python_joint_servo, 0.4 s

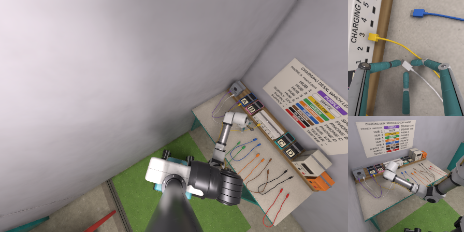R joints 9 7 5 98 -21 -91 -124, 510 -477 17, 22 -47 -86, -36 78 -52, 29, tips 0 -21 199, 18 10 200, -18 11 199. Torso joints 488. Base. Camera 30 7 1142, 35 9 -93, 24 -97 0
arm.servo_j([0.160, 0.115, 0.095, 1.718, -0.366, -1.592, -2.166])
arm.gripper.move(0.029)
arm.move_thumb(0.000, -0.021, 0.199)
arm.move_index(0.018, 0.010, 0.200)
arm.move_middle(-0.018, 0.011, 0.199)
torso.move(0.488)
base.move(0.000, 0.000, 0.000)

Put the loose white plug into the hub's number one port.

arm.servo_j([0.160, 0.117, 0.096, 1.693, -0.364, -1.573, -2.154])
arm.gripper.move(0.016)
arm.move_thumb(0.000, -0.015, 0.199)
arm.move_index(0.011, 0.007, 0.199)
arm.move_middle(-0.012, 0.007, 0.199)
